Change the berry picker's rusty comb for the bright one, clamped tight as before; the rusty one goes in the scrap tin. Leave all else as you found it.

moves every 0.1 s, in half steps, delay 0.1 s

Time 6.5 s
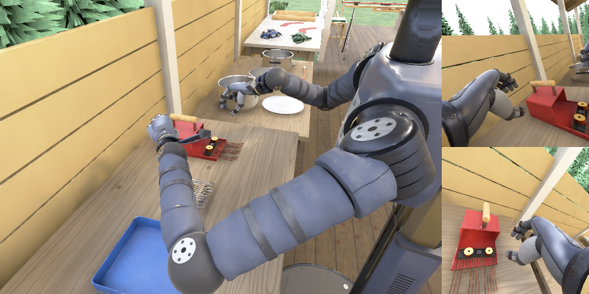C535 R509622478465593511431466565033t515522624i524571626m506571625r490540566l478539560e605619497 L463621443497568573537568437048t515485624i521422625m504422625r488421622l472419609e492597316

R463550458521496489500 L502548559492532536500
R472540466517496491500 L502540548493526529500
R481528477510496495500 L503528532495518520500
R491516486507498498500 L502514518498512511500
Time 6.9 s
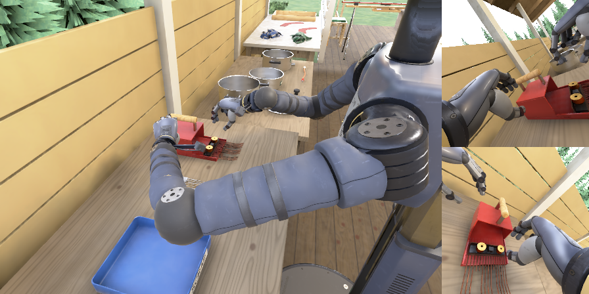C535 R502631471470593522427463558033t515522624i524571626m506571625r490540566l478539560e597624491 L463630453496572570508570429048t515485624i521422625m504422625r488421622l472419609e488590330

R497506492 L502504507497506506500
L500502503
hold
L500500500
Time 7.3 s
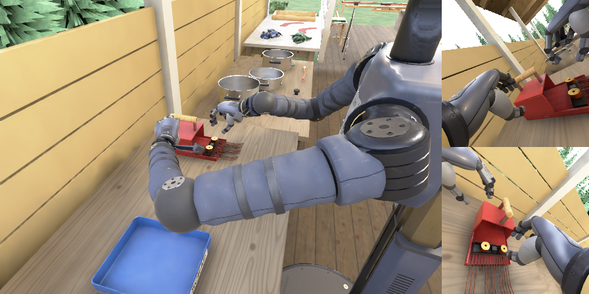C535 R502632470470593523427462557033t515522624i524571626m506571625r490540566l478539560e596624490 L463631454496572569505569428048t515485624i521422625m504422625r488421622l472419609e487589332

hold
hold
R497502497497502497500 L502504504
R493508496494506495500 L503510508
R484514491490512490500 L505520515
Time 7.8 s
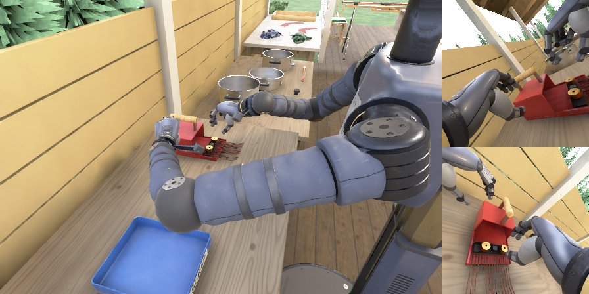C535 R501632470473594522428465560033t515522624i524571626m506571625r490540566l478539560e594625489 L464632455496572569505569428048t515485624i521422625m504422625r488421622l472419609e487590333

R478518485485516486500e451508474 L507528522501500501500
R475522480482520484500e442506465 L507532522
R472524480479522481500 L503530517
R474524481481522482500 L502528510
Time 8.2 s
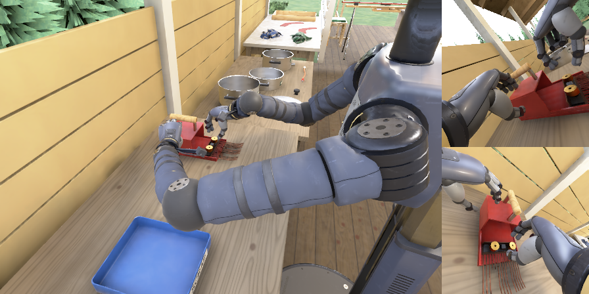C535 R496637466487598512434482573033t515522624i524571626m506571625r490540566l478539560e582626481 L465638460495572569504569428048t515485624i521422625m504422625r488421622l472419609e489595338

R477526481482520484500 L502526504
R482522487487514488500 L501524501
R488520492491508492500 L501522501
R494520497496506496500 L503524500
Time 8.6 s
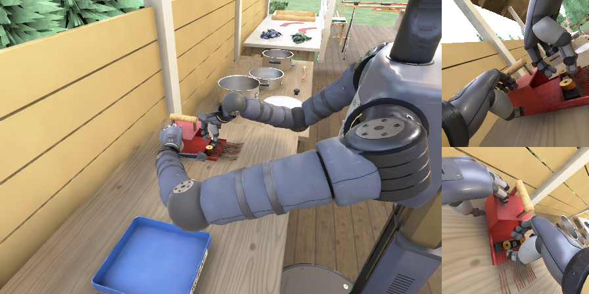C535 R493643462498600503442496581033t515522624i524571626m506571625r490540566l478539560e575627474 L465642460495571570504570429050t515485624i521420625m504419625r488421622l472419609e491598340

R497520500 L501526501
R497520503 L500524503i500503500m500505500
R497520503 L500524503i500505500m500507500
R499516504 Lm500508500
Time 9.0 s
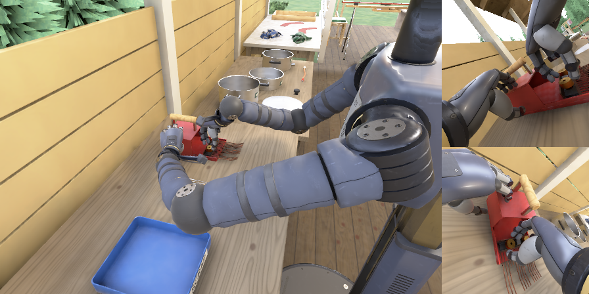C535 R493646462498600502443497582033t515522624i524571626m506571625r490540566l478539560e576628473 L465643460495570571504572430052t515485624i521418625m504417625r488421622l472419609e492600340

R499510504 Li500506500m500509500r500501500
R497506503 Li500507500m500510500
Lm501511499
R497504503 Li500507500
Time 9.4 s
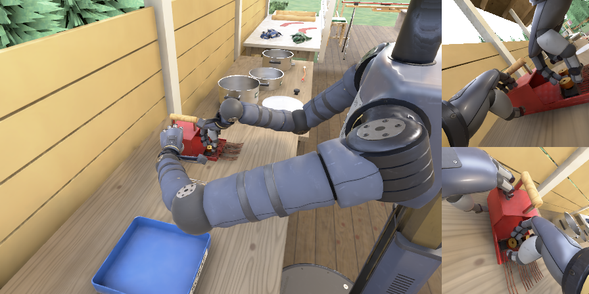C535 R493648462498600502443497582033t515522624i524571626m506571625r490540566l478539560e576629473 L465643460495570572504572430051t515485624i521419625m504418626r488421622l472419609e492600340

Li500508500m501512499
hold
Lm500513499
Li500508499
Lm500513498
Lm501514498
R494504503 Li501508499
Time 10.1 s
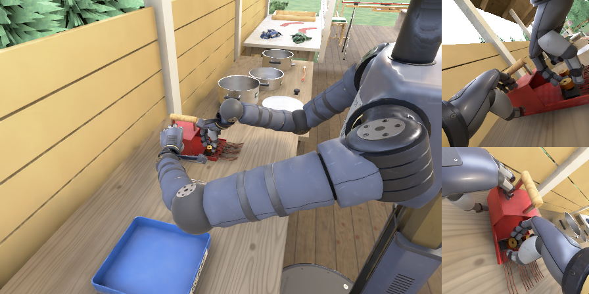C535 R493648462498600502443497582033t515522624i524571626m506571625r490540566l478539560e577629473 L465643460495569572504572431049t515485624i521421625m504419626r488421622l472419609e492600340

Lm501514498
R496502504
Lm501515497
R497502503 Li500507499
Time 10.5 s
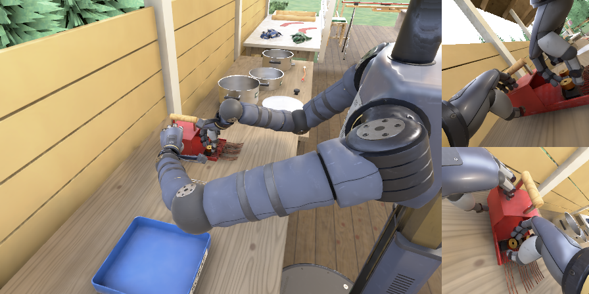C535 R492648462498600502443497582033t515522624i524571626m506571625r490540566l478539560e576629473 L465642460495569572504572431049t515485624i522422625m504420625r488421622l472419609e492600340

Rt500506500i500494500m500495500
R497502503500498500500 Lm500515497
R496502504500496500500t500506500i500494500m500495500
R497504503500496500500t500502500i500498500 Li499507500m500516497
R497502503499496499500t500504499i500497499m500498499r500500499l501500499
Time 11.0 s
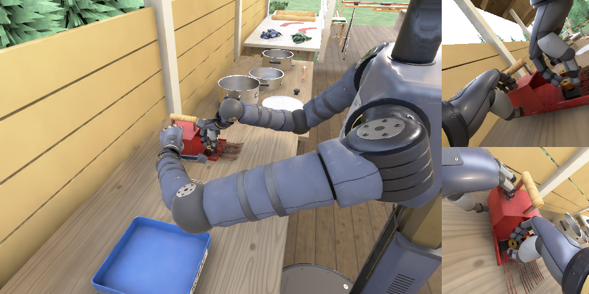C535 R492648463498600502442497581022t515528625i524564626m506566625r490540566l478539560e577628474 L465642461495569572504572431049t515485624i521422625m504420625r488421622l472419609e492600340

R497502503499494499500t501508498i499496499m500497499r500500497l501500497
R497502503500494500500t501511497i499494498m500496498 Li500506499m501516497
R497502503500496500500r500500497l501500497 Lm501517497
R497502503500496500500t500511497i499494498m500496499r500500497l501500498
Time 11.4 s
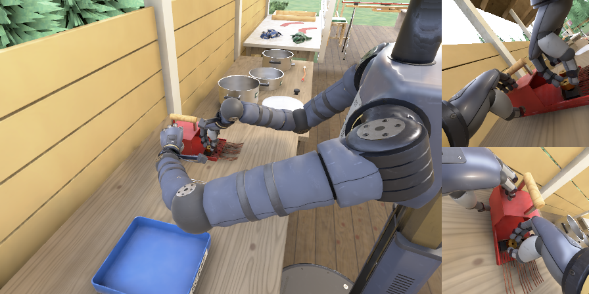C535 R492648463498600502438497579018t515530624i523563625m506563624r490540564l479539557e578628474 L465642460495569572504572431049t515485624i521422625m504420625r488421622l472419609e492600340

R496502502500494500500r500500497l501500498
R496502502500490500500m500498500r500500497l500500498
R497502503500486500500r500500497l500500498
R497502503500482500500m500498499l500500498 Lm501517496
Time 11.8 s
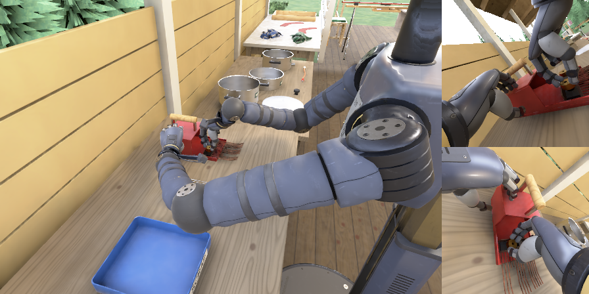C535 R492648462498600502434497575018t515530624i523563625m506562624r490540560l479539554e579628476 L465642461495569572504572431048t515485624i521423625m504421625r488421622l472419609e492600340

R497504503499478499500i500494499m500497499r500501497l500501498 Li501505500
R497504503499474499500t500506499i500496500m500499500r500501499 Lm501518496
R497504503500470500500e518490528
R497504503500468500500i499496499r500502501l500501501 Li500505500
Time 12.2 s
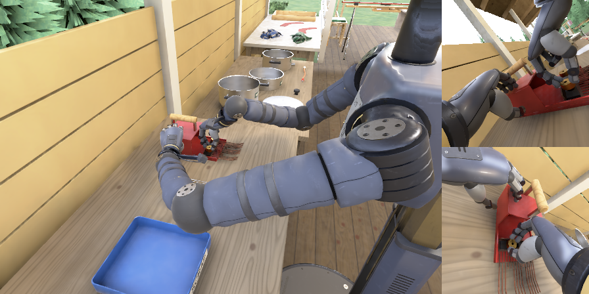C535 R492648463498600502421497562018t515530624i524563626m506562625r490540558l479540552e582627481 L465642461495569572504572431048t515485624i521422625m504421625r488421622l472419609e492600340

R497504503500466500500
R497504503500464500500
R499504501499462499500 Lm501519496
R497504503499460499500
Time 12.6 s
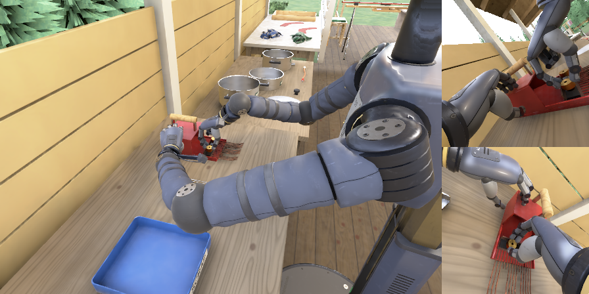C535 R492648463497600502408497539018t515530624i524563626m506562625r490542559l478541553e586624487 L465642461495569572504572431048t515485624i521422626m504421625r488421622l472419609e492600340

R497504503500456500500
R497504503500450500500 Lm501519495
R497504503499442499500 Li500504500
R497504503499434499500
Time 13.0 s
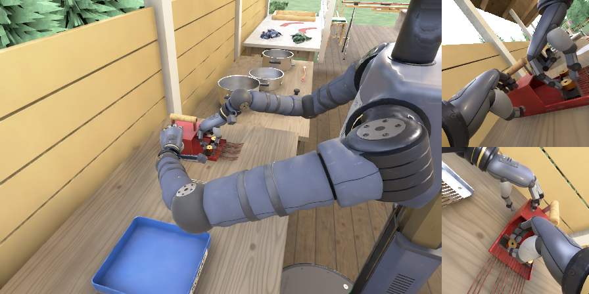C535 R492648463497600501400497503018t515530624i524563626m506562625r490542559l478541553e590619493 L465642461495569572504572431048t515485624i521422626m504421626r488421622l472419609e492600340

R497504503499430499500
R497504503497426500500
R497504503499418501500
R497504503500412500500 Li500503499m501520495
